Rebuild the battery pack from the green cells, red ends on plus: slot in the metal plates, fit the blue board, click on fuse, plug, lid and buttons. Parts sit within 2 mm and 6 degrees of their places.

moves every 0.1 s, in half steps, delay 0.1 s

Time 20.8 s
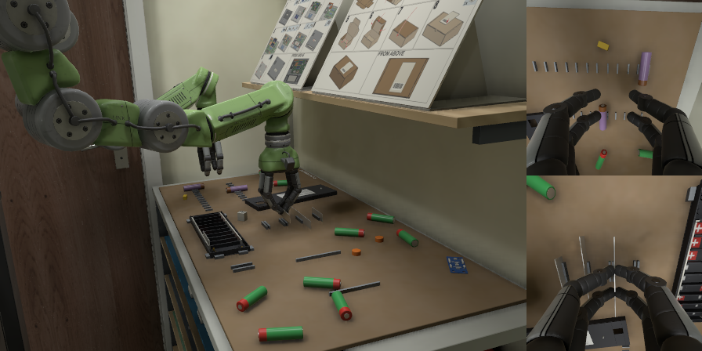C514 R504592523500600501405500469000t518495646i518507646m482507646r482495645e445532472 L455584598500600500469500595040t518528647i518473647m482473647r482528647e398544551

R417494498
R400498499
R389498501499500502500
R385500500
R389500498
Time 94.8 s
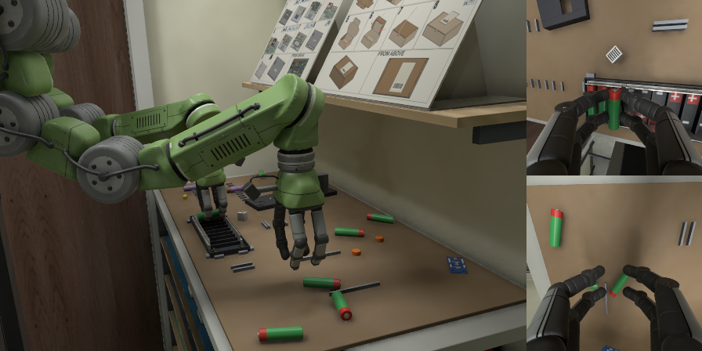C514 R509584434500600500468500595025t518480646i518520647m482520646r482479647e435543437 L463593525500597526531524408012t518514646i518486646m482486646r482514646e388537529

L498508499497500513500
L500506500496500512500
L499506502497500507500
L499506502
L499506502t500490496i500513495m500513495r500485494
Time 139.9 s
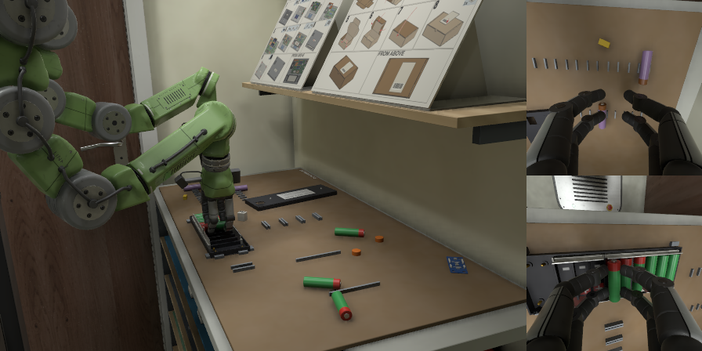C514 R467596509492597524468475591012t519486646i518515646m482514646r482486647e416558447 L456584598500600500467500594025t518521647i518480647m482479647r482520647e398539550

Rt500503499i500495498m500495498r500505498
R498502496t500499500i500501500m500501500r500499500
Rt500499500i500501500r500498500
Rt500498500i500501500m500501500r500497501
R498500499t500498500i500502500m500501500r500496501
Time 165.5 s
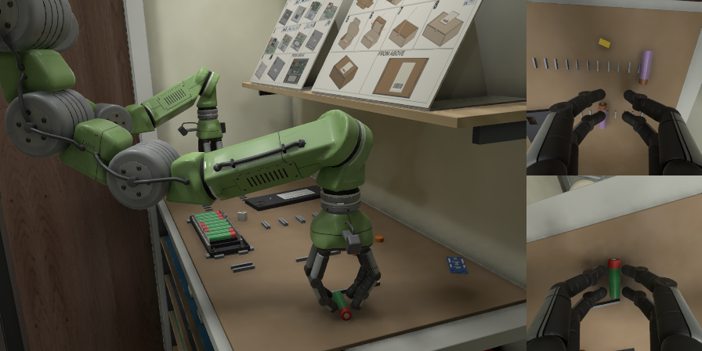C514 R524598420500600500400500491018t519483646i518517647m482518646r482482646e449545432 L456584598500600500467500594025t518521647i518480647m482479647r482520647e398539550

R498504499500500500500t500505500i500495500m500496500r500504500
Rt500499500i500501500m500496500r500504500
Rt500501499i500498499m500499500r500501500
Rt500507497i500490496m500492497r500507497
Rt500513495i500482493m500485494r500514494
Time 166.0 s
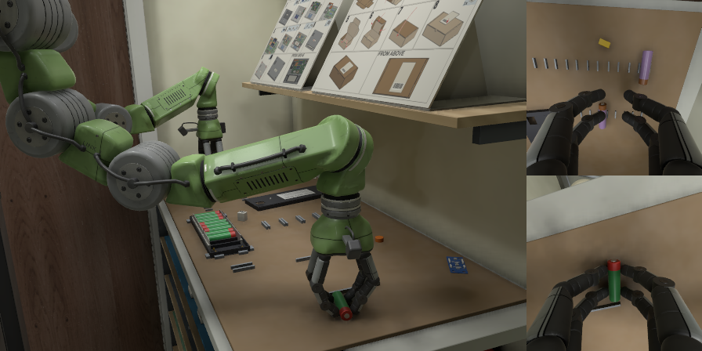C514 R524599420500600500400500491016t519484647i518516647m482516647r482484647e449545432 L456584598500600500467500594025t518521647i518480647m482479647r482520647e398539550

Rt500515494i500479491m500481491r500519491
Rr500518492
R497498500m500482492
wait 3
R497494500
R497488500
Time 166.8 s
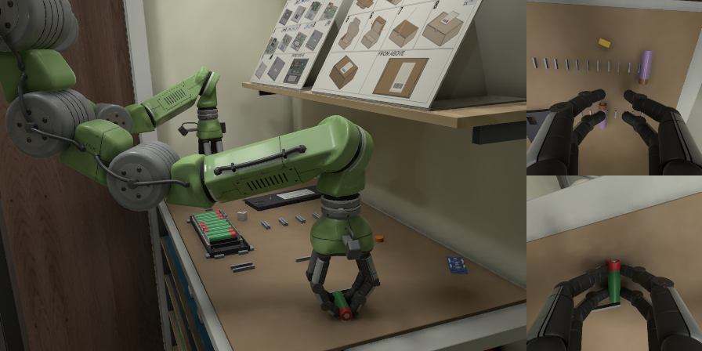C514 R524599420500600500400500491012t519486646i518515646m482514646r482486646e449546432 L456584598500600500467500594025t518521647i518480647m482479647r482520647e398539550

R495474503500498500500
R491464511502492501500
R475458534504476501500
R458462556504460501500
R440472578507444501500
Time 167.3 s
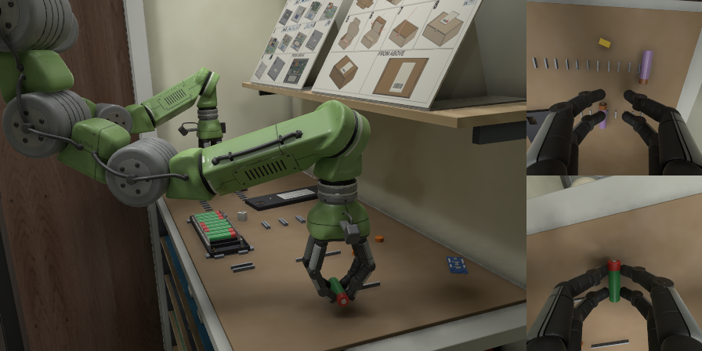C514 R522593423499600501401500484012t519486646i518515646m482514646r482486646e447544433 L456584598500600500467500594025t518521647i518480647m482479647r482520647e398539550

R430482593510434500500
R426488602513428500500
R423490605513424500500
R421494608513422497500
R421496608514422496500
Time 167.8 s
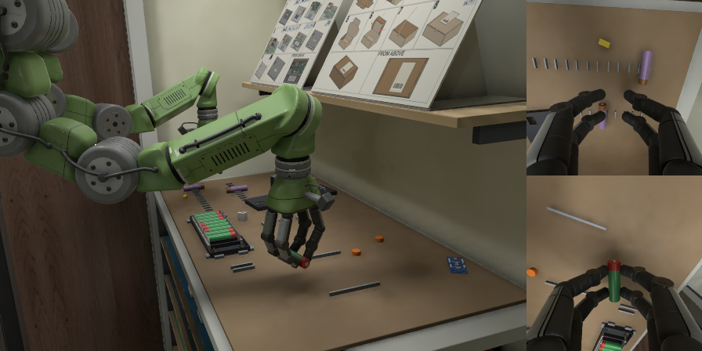C514 R505588447498600508426504433012t519486646i518515646m482514646r482486646e432544439 L456584598500600500467500594025t518521647i518480647m482479647r482520647e398539550

R421500608515424494500
R422502607515424494500
R422506604515424494500
R426508602516428493500
R432508591515434491500
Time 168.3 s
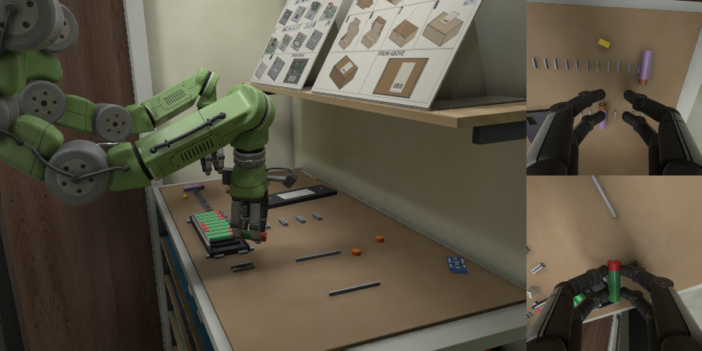C514 R485588474495599516485515402012t519486646i518515646m482514646r482486646e417545442 L456584598500600500467500594025t518521647i518480647m482479647r482520647e398539550

R442508579515444491500
R458510556511460493500
R471514536508474496500
R485514516504486498500
R495510506
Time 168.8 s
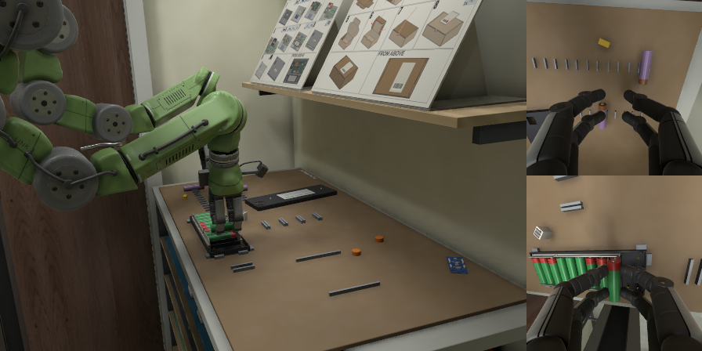C514 R473590492493597522526523406012t519486646i518515646m482514646r482486646e412548442 L456584598500600500467500594025t518521647i518480647m482479647r482520647e398539550

hold
hold
hold
hold
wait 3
R497502497503500493500
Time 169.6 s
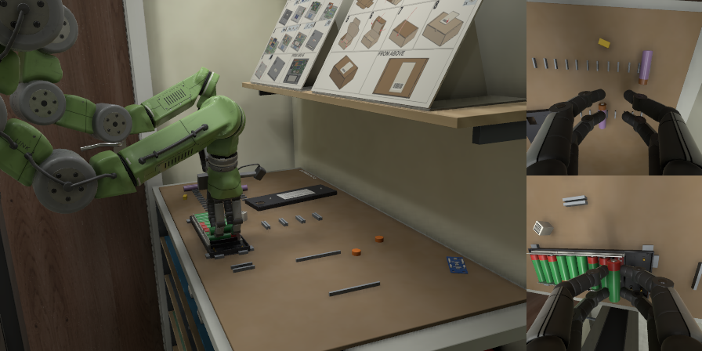C514 R472592493492597523530524408012t519486646i518515646m482514646r482486646e411548442 L456584598500600500467500594025t518521647i518480647m482479647r482520647e398539550

R495506496505500484500
R493508497505500484500
R494506498
R494506498
R497504497
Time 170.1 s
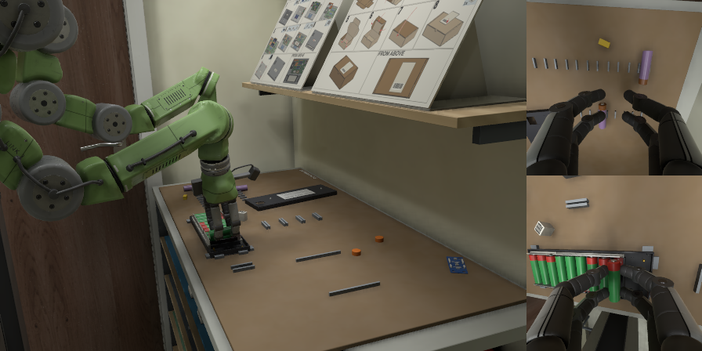C514 R472593493501597526532524408012t519486646i518515646m482514646r482486646e406551439 L456584598500600500467500594025t518521647i518480647m482479647r482520647e398539550

R498506499498500506500
R500506500497500513500
R501506498497500513500
R501506498
R498506499497500503500
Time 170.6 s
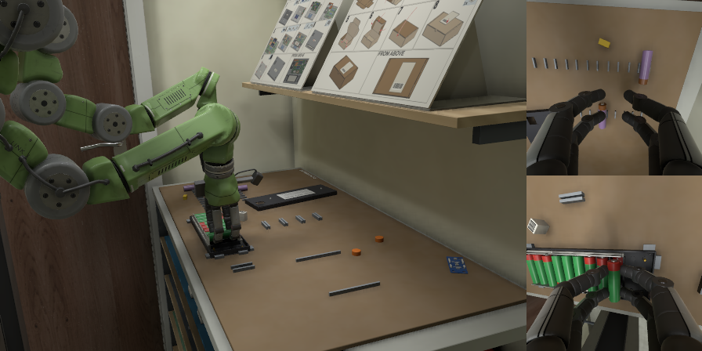C514 R471595493495597525531525408012t519486646i518515646m482514646r482486646e409550440 L456584598500600500467500594025t518521647i518480647m482479647r482520647e398539550

R498506499t500510496i500485494m500487495r500514495
Rt500504499i500495499m500495499r500505499
Rt500499500i500501500m500501500r500499500
Rt500499500i500502500
R498502499t500498500i500502500m500502500r500499500
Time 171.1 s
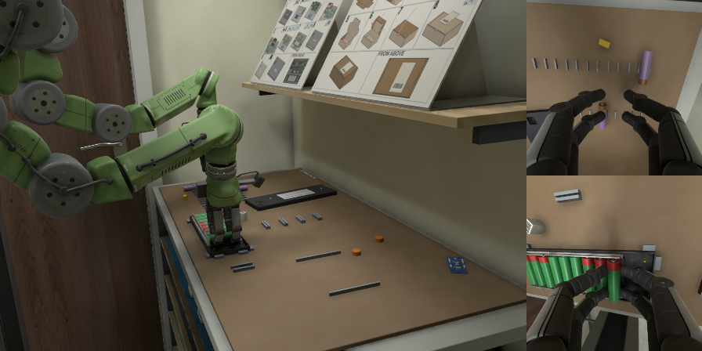C514 R472596493493597524530525408014t519485647i518515646m482515646r482484646e410550441 L456584598500600500467500594025t518521647i518480647m482479647r482520647e398539550

Rt500497500i500503500m500503500r500498499
Rt500496500i500504500m500504500r500497499
Rt500496500i500503500m500505500r500498499
R498500499t500495500r500499500
Rt500495501m500501500
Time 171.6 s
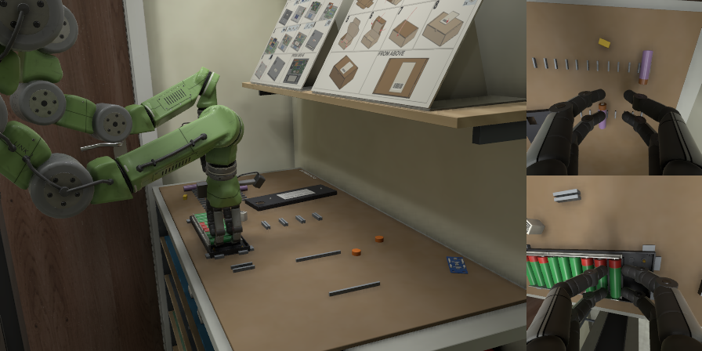C514 R472596493493597524530525408019t519484646i518519646m482518646r482482645e410550441 L456584598500600500467500594025t518521647i518480647m482479647r482520647e398539550

Rm500499500
R498498499
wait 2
Rt500500501
hold
Rt500501500
R498498499
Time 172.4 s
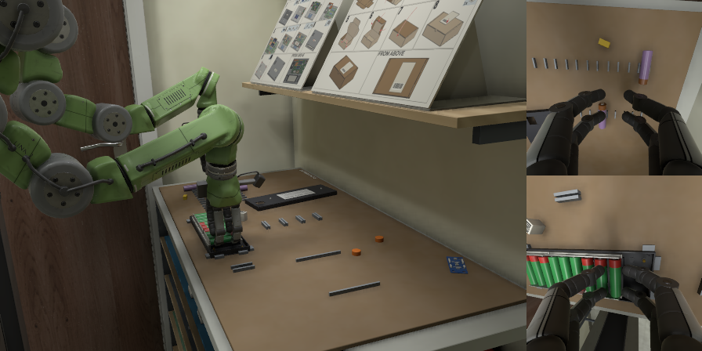C514 R472596493493597524530525408024t519479647i518520646m482519646r482481646e410550441 L456584598500600500467500594025t518521647i518480647m482479647r482520647e398539550

R498496499
R501492498t500497500i500503500m500503500r500497500
R508482496500502497500t500495500i500506500m500506501r500494501
R519476492498504493500m500506501
R543480485493508487500
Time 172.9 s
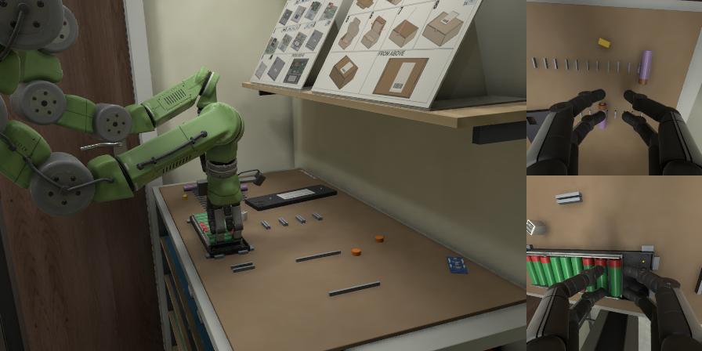C514 R473594492494597524530524408029t519477647i518522646m482521646r482479646e410550441 L456584598500600500467500594025t518521647i518480647m482479647r482520647e398539550

R567488477486512479500t500499500
R589494469484516472500r500499500
R604496463484520466500
R614496461483522463500
R617496460485520462500
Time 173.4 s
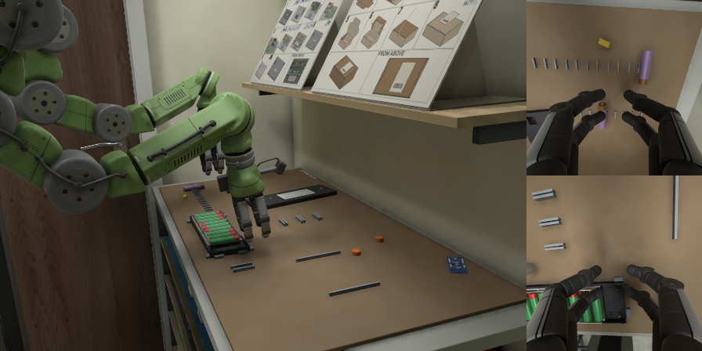C514 R489592487511598514524511404035t519475647i518526646m482525647r482475646e416550444 L456584598500600500467500594025t518521647i518480647m482479647r482520647e398539550

R617496460487520462500
R618496459489520463500
R618496459491520467500
R621496459494518469500
R621498459495518471500
